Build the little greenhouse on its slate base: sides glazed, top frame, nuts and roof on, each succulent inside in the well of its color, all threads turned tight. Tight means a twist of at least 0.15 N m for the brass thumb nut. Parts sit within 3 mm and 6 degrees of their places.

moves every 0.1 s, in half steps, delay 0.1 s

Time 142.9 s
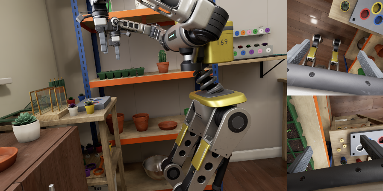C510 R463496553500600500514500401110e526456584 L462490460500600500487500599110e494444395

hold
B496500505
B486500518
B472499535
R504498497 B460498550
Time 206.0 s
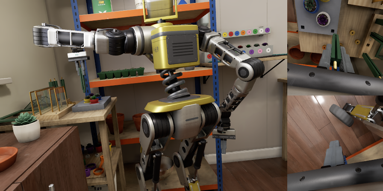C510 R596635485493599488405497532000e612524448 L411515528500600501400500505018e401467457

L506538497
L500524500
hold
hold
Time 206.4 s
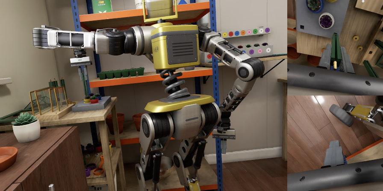C510 R596635485493599488405497532000e612524448 L413522527500600500400500498018e401469456

hold
L500510500
L500520500
L500530500
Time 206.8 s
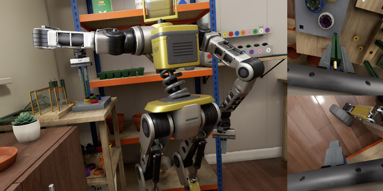C510 R596635485493599488405497532000e612524448 L413523527500600501400500498018e401470456

L500532500
L500522500
hold
hold
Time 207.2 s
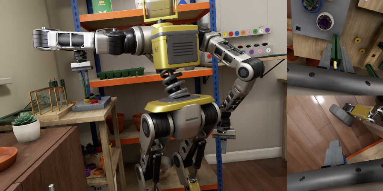C510 R596635485493599488405497532000e612524448 L413528527500600501400500498018e400471456

L500502500500500500514
hold
hold
hold
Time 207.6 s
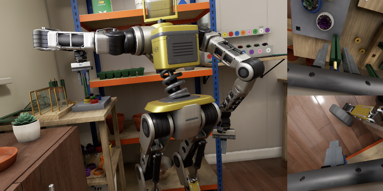C510 R596635485493599488405497532000e612524448 L413529528500600501400500498032e400471456

hold
L500500500
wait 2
L500470500e502486500
L500438500
L498414502
L489406506
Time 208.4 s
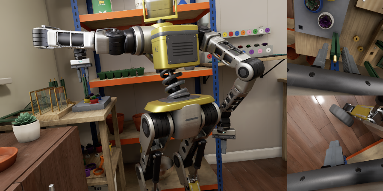C510 R596635485493599488405497532000e612524448 L413522527500600501400500498032e401469456

L458428524
L426460541500500500503
L410486550
L404494553498500500500e509482559
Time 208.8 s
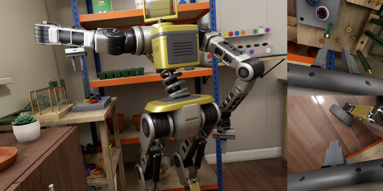C510 R596635485493599488405497532000e612524448 L405507532500600501400500498035e402464461

L402498554e514482571
L404500553e519486576
L414506549
L423510543
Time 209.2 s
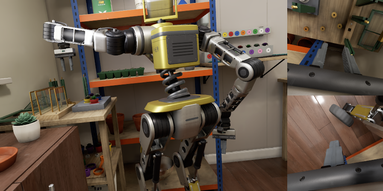C510 R596635485493599488405497532000e612524448 L384506544501600500400501498035e404461476

L439522532
L465540519
L483540507
L493520503
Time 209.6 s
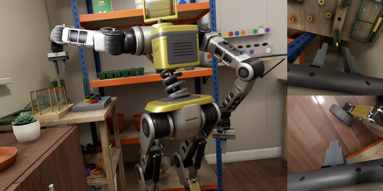C510 R596635485493599488405497532000e612524448 L372511551501600500400501498035e409463490

L498504500
hold
hold
L500520500
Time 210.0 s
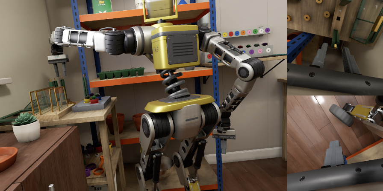C510 R596635485493599488405497532000e612524448 L371513551500600500400500498035e408465490

L500542500
L500554498
L500554498
L502550500
